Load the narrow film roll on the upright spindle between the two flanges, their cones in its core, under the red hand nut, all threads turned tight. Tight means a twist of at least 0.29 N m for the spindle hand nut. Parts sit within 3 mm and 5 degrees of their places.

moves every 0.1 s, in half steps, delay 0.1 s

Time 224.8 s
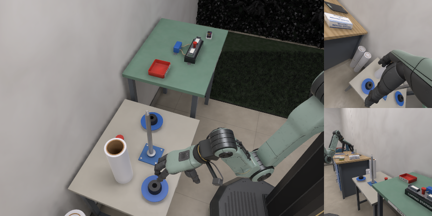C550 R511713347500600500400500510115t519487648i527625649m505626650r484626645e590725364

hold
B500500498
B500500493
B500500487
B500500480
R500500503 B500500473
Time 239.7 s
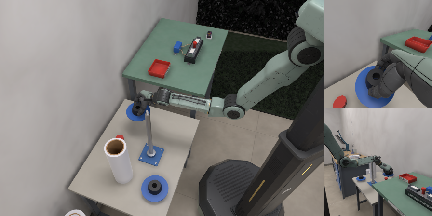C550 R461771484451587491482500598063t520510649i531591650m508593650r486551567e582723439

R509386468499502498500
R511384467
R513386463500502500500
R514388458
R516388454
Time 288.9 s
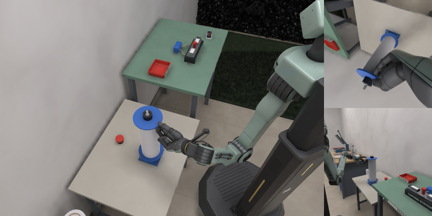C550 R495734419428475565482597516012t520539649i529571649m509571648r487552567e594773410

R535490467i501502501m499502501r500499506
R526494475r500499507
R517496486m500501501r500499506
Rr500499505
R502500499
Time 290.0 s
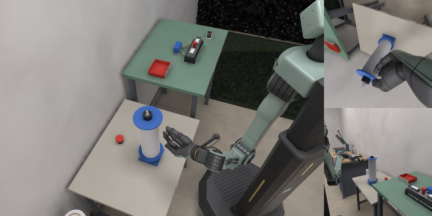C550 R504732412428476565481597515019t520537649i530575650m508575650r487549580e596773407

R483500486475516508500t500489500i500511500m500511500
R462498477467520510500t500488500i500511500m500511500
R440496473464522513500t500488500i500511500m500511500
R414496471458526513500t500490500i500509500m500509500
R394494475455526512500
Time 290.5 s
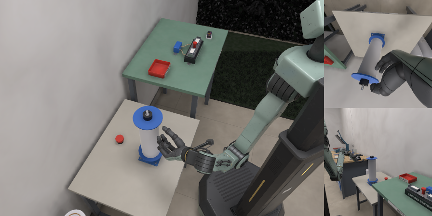C550 R494733407444491583472596492055t519519649i530593650m508594650r487549580e578763396

R383492490454526508500
R380492506454526505500
R382492526453526504500
R389494543450526501500
R401496562451526498500
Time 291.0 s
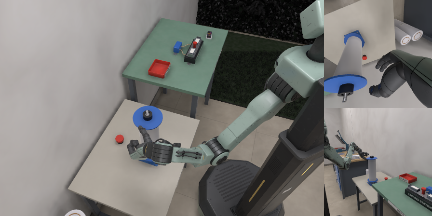C550 R466732407467522592460585465063t519515649i530597650m508598650r487549580e553744394

R411498574452524497500
R421502586452524497500
R434508594451524498500
R445516598449524499500
R453524602449524499500
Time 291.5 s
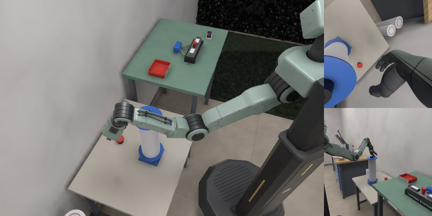C550 R444735427492561578450566443063t519515649i530597650m508598650r487549580e531721413

R463534601449524502500
R472544596449524505500
R478552585451522508500
R485556574451522511500
R489560557452522512500
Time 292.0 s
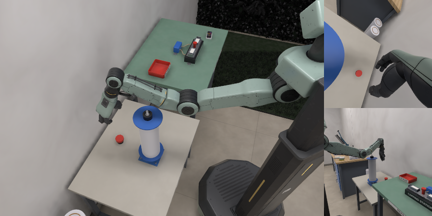C550 R435746450506590542435535433063t519515649i530597650m508598650r487549580e527712440

R491560545457522511500
R495552528464518510500
R497542515471514509500
R498528507481510509500
R498518501488506505500
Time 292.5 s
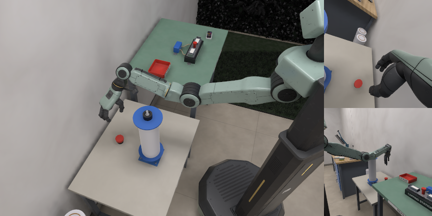C550 R432760459502600505421505439063t519515649i530597650m508598650r487549580e532719455

R498508501
R500504500
hold
hold
hold
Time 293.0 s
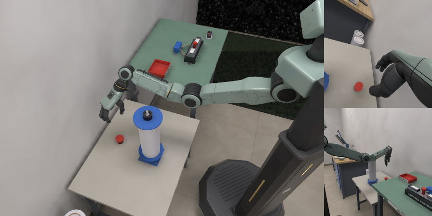C550 R432762459500600500419500441063t519515649i530597650m508598650r487549580e534721456

R501506502e500508500
R501518502e500518500
R500532500e500530500
R500540500e500540500
R500550500e500546500
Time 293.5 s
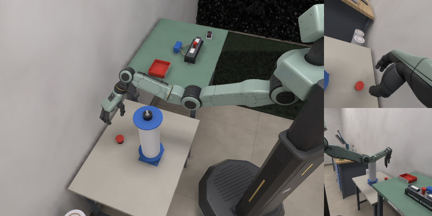C550 R432768459500600500419500441063t519515649i530597650m508598650r487549580e534725456

R500552500e502546499
R500544500e500542500
R500542500e500542500
R500542500e500542500
R500542500e500542500
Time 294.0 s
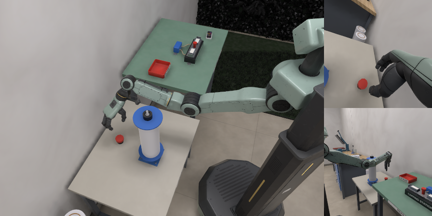C550 R432782459500600500419500441063t519515649i530597650m508598650r487549580e534739456

R500538500e500542500
R500538500e500542500
R500540500e500542500
R500544500e500544500
R500542500e500544500
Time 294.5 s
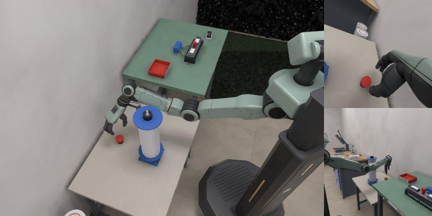C550 R432792459500600500419500441063t519515649i530597650m508598650r487549580e534748456

R500542500e500544500
R500534500e500542500
R501526502e500536500
R500512500
hold
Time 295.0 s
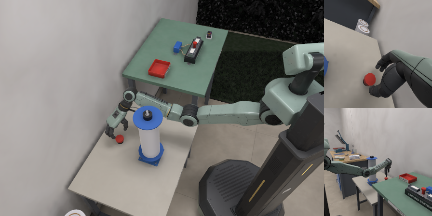C550 R432802459500600500419500441063t519515649i530597650m508598650r487549580e534760456

R502500499
hold
hold
R500502500
R500506500
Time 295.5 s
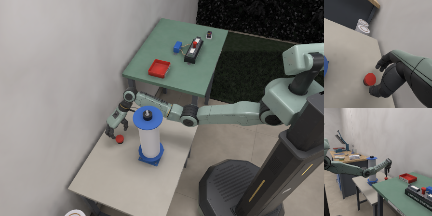C550 R432802459500600500419500441063t519515649i530597650m508598650r487549580e534760456

R499516498
R497530497
R496538495
R496536495
R496530498498500501500
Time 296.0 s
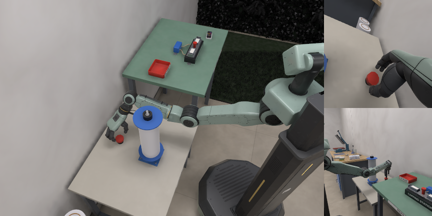C550 R431809458501600500419501441063t519515649i530597650m508598650r487549580e534761456

R496526498
R497522500
R499518498
R499514498
R499508498
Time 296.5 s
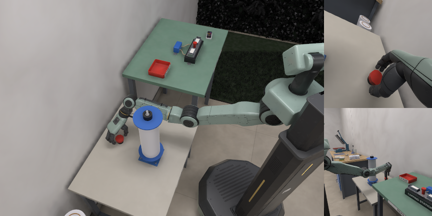C550 R430816458500600499419500441063t519515649i530597650m508598650r487549580e534761455

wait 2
Rt500504500i500498500m500498500
Rt500507500i500495500m500495500
Rm500495500
Rt500505500i500495500m500494500
Rt500503500i500495500m500494500
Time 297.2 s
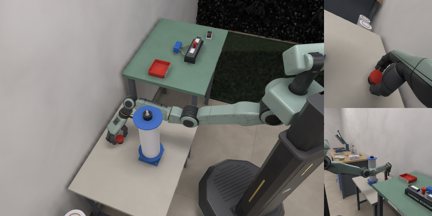C550 R430816458500600499419500441054t519520649i530593650m508594650r487549580e534761455

Rt500503500i500495500m500494500
Rt500503500i500494500m500494500
Rt500499500i500494500m500499500
Rt500501500i500499500m500499500
Rt501515498i500494499m500493498r500500498
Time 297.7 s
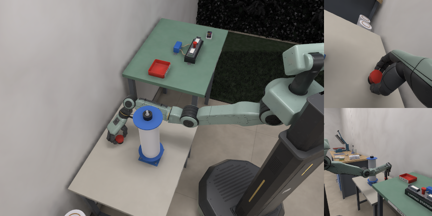C550 R430816458500600499419500441046t520522649i531587650m508587650r487549580e534761455

Rt502530493i499488497m499486495r500500496
Rt504539488i498482495m499481493
Rr500500496
Rt503538488i498480495m499480493r500500497
Rr500500497
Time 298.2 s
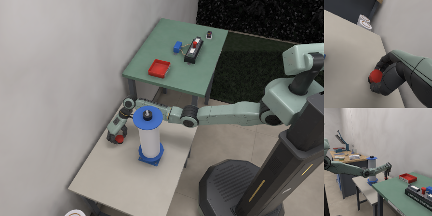C550 R430816458500600499419500441042t520525648i531586650m508586650r487549576e534761455

Rr500500497
hold
R500498500r500501497
R500494500
R500484500r500501497e502488499
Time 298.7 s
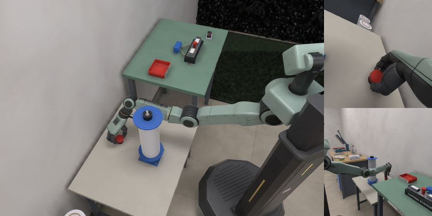C550 R430816458500600499419500441041t520525649i531585650m508586650r487549571e534761455

R500472500e502474499
R500462500r500501498e500464500
R502456499e500464500
R500454500e500462500
R500458500e500462500
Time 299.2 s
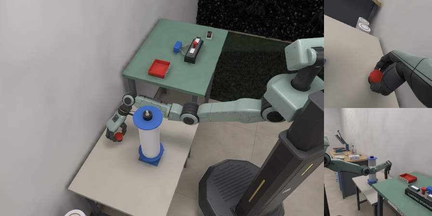C550 R430806458500600499419500441041t520525649i531585650m508586650r487551568e534752455

R501460502e500464500
R503464500e502466499
R500464500e502462499
R500462500e500462500
R500462500e500462500
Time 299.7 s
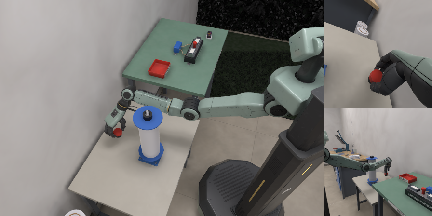C550 R430797458500600500419500441041t520525649i531585650m508586650r487551568e534744455

R500464500e502464499
R500464500e500464500
R500464500e502464499
R500464500e502464499
R500464500e502464499
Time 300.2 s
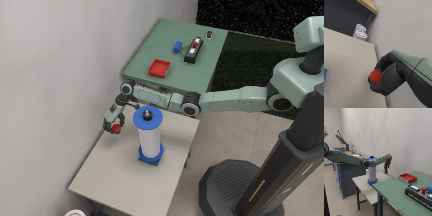C550 R430786458500600500419500441041t520525649i531585650m508586650r487551568e534732455

R500464500e502464499
R501464502e502464499
R503464500e502464499
R502460499e502462499
R500460500e500460500
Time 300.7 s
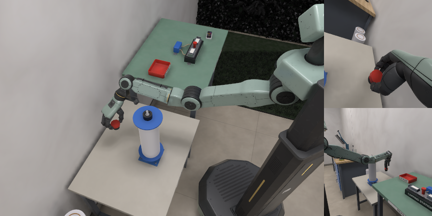C550 R430776458500600499419500441041t520525649i531585650m508586650r487551568e534722455

R500460500e500460500
R500460500e500460500
R500462500e500460500
R500468500e500462500
R500476500e502466499
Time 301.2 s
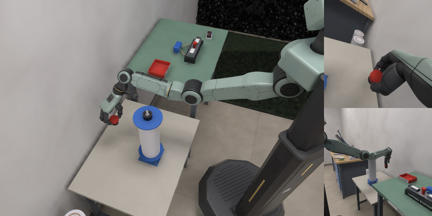C550 R430765458500600500419500441041t520525649i531585650m508586650r487551568e534711455

R500488500e502480499
R500496500
hold
hold
hold
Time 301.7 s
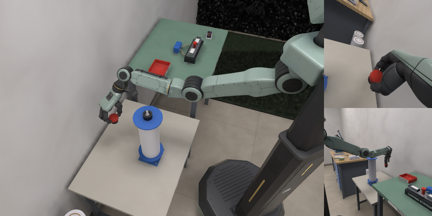C550 R430763458500600499419500441041t520525649i531585650m508586650r487551568e534708455

hold
R501492502e502496499
R500482500e502486499
R500472500e500472500
R500462500e500464500
R500452500e500462500
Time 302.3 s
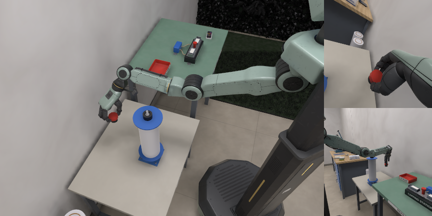C550 R430760458500600499419500441041t520525649i531585650m508586650r487551568e534705455

R503454500e502464499
R503456500e502460499
R500458500t502537488i497480494m500480493r499501499e500458500
R500460500e499460498
R500460500e500462500
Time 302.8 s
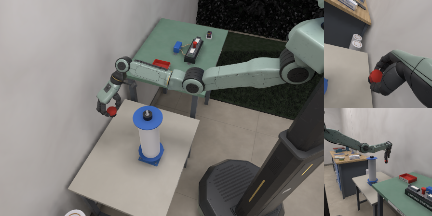C550 R430747458500600500419500441041t520525649i531585650m508586650r487551568e534694455

R500462500e500464500
R500466500e500466500
R502466499e502466499
R500464500e502462499
R500464500e500462500
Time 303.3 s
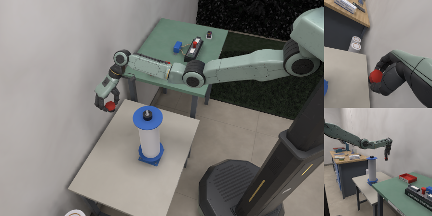C550 R430736458500600499419500441042t519525649i531585650m508586650r486552567e534682455

R501464502e500464500
R501464502e502464499
R500460500e502462499
R502460499e500462500
R502460499e500462500
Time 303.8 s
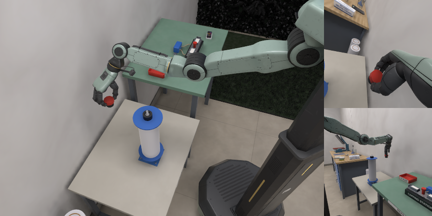C550 R430727458500600499419500441042t519525649i531585650m508586650r486552567e534674455

R500462500e500462500
R500464500e500464500
R500462500e500464500
R500462500e500464500
R501464502e500464500
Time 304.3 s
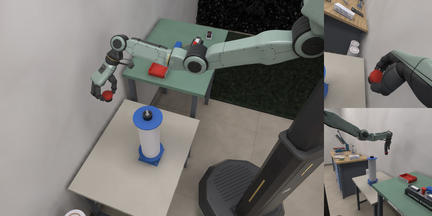C550 R430717458500600499419500441042t519525649i531585650m508586650r486552567e534664455

R501470502e502464499
R500478500e502466499
R500488500e502480499
hold
hold
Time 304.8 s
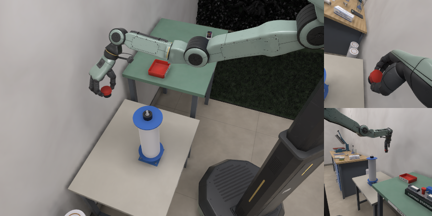C550 R430710458500600500419500441042t519525649i531585650m508586650r486552567e534655455

hold
hold
R506490498501498502500
R515486493503494500500
R532486482502488499500
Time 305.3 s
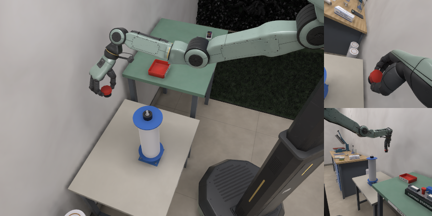C550 R431709457499600500420500440042t519525649i531585650m508586650r486552567e534656455

R549488474500484497500
R563490469499484498500
R572492464499482498500
R581496459499482498500
R587498457499482498500t504538488m500481494
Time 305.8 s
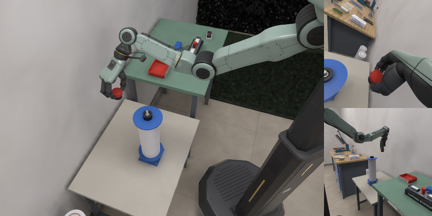C550 R449706449499600501431500428042t519525649i531585650m508586650r486552567e545675451

R593504451500480497500
R597508450500480497500
R593514454499482498500
R579516463497486497500
R563516472499488496500
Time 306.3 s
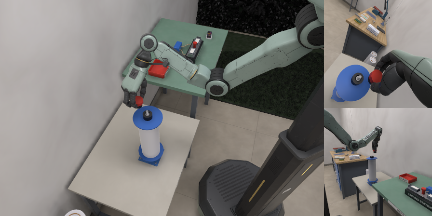C550 R471708437499600501443500418042t519525649i531585650m509586650r486552567e558689446

R540514482
R521510487499496498500
R510504494
R504500499500498497500
hold
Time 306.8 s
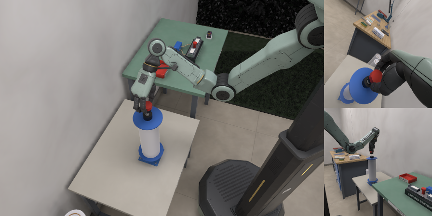C550 R480711434500600501447501415042t519525649i531585650m509586650r486552567e565694443

hold
R497504500
R497506500
R499508498
R500508500500500503500
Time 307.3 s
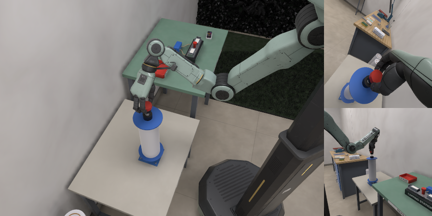C550 R479712434501600501447501415042t519525649i531585650m509586650r486552567e564694443

R500510500
R500510500t505538488
R500512500
R500512500
R500510500
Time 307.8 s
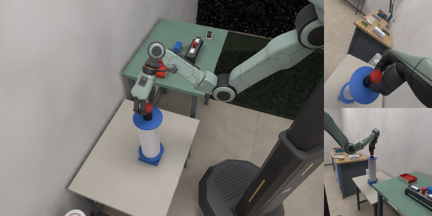C550 R479715434500600501447500415042t520525649i531585650m509586650r486552567e566695443

R502508499
hold
R500502500
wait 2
R500502500500506500500
R500502500500512500500
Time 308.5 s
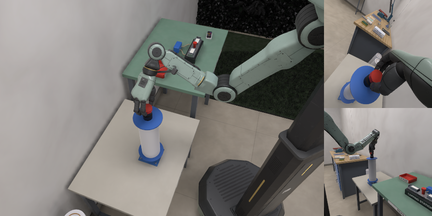C550 R479716434499600501447500415042t521525649i531585650m509586650r486552567e566695443

R500502500500520500500
R500502500500530500500
R500502500500542500500
R500502500500550500500
R499502498500552500500
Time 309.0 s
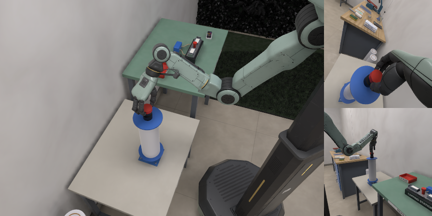C550 R479716434500600501425500434042t520525649i531585650m509586650r486552567e573700440

R499502498500554500500
R500502500500556500500
R499504498500556500500
R499504498502554499500
R499502498502554499500
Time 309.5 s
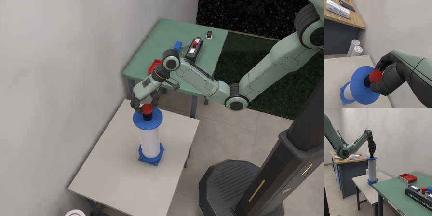C550 R479716434500600501403501474042t520524649i531585650m509586650r486552567e579703435

R499504498500556500500
R500504500500556500500
R500504500502554499500
R499504498502552499500
R499504498500544500500
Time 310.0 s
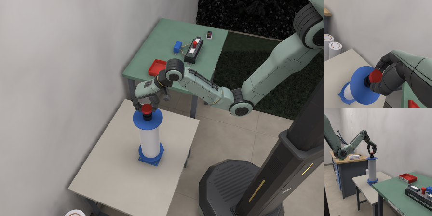C550 R479716434501600501403501525042t520525649i531585650m509586650r486552567e581705429

R499502498500536500500
R497502500502526499500
R497504500502516499500
hold
hold
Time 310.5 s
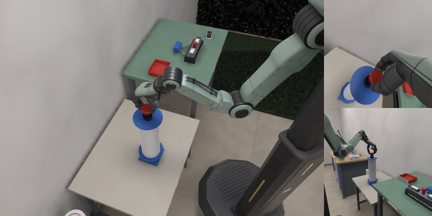C550 R479716434501600501415500553042t519524649i531585650m509586650r486552567e579704426

Rt503530492i498486497m499486496
Rt501510498i499495499m500495499
Rt500499500i500501500m500501500
hold
Ri500501500m500501500
Rt500501500i500501500m500501500
Rt500499500i500503500m500503500
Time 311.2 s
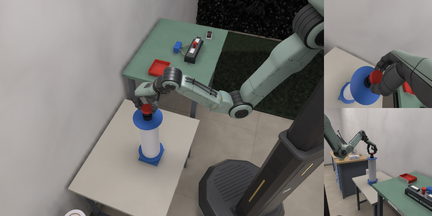C550 R479717434501600501415501553046t519521649i531586650m509587650r486552567e579704426

Rt501495500i500507500m500507500r500498504
Rt501492500i500510500m500509500r501497507
Rt500491500i500511500m499510500r501498509
Ri500509500m499507500r501498507
Ri500504500r500499506
